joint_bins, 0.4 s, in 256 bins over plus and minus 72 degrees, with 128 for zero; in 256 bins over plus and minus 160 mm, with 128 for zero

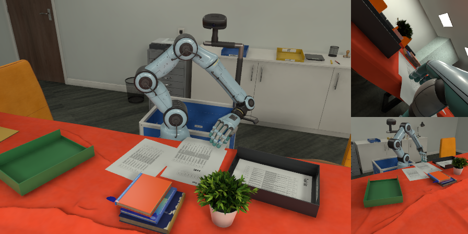R joints -109 -37 77 98 137 -97 -46, 331 262 -2, 39 -36 -85, 88 -14 46, 114, tips 17 -9 148, 25 121 149, 4 124 149, -15 122 145, -34 121 123. Camera 1535 404 730, -86 -27 -44, -30 95 1

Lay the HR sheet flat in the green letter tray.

121 126 130 133 125 125 137 236 128 130 128 128 124 127 128 123 128 128 126 128 128 125 130
